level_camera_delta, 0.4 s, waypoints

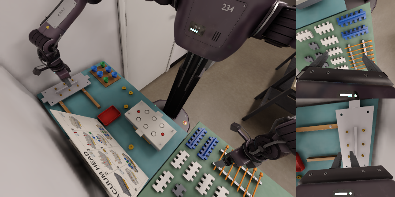R -408 643 507, 1 100 0, -71 1 70, 26. L 384 558 100, 0 100 0, 92 0 39, 110. Base. Camera 740, 8 83 55, 100 -9 0

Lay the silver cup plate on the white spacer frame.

R462521523500500500500 L500499500500500500500
